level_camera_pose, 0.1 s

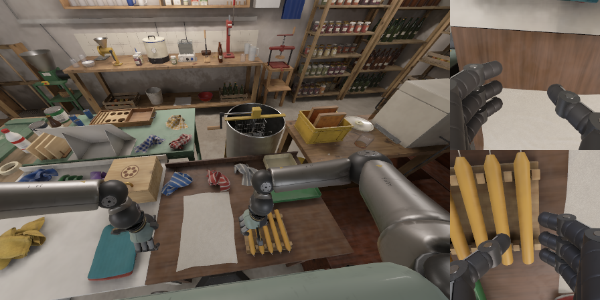R 118 711 208, 0 100 -2, -99 -1 -10, 30, tips 0 -25 145, 23 23 146, 0 23 146, -23 23 146. L -292 682 166, 0 100 0, -10 0 99, 49, tips 0 34 145, 23 -33 147, 0 -33 147, -23 -33 147. Base. Camera 816, 0 73 69, 100 0 0
R530678302500600498401499490030t500500500i500500500m500500500r500500500 L427671291500600500490500599049t500500500i500500500m500500500r500500500 B500500500

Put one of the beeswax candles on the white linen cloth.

R530678302501600499401501488030 L427671291500600500490500599050
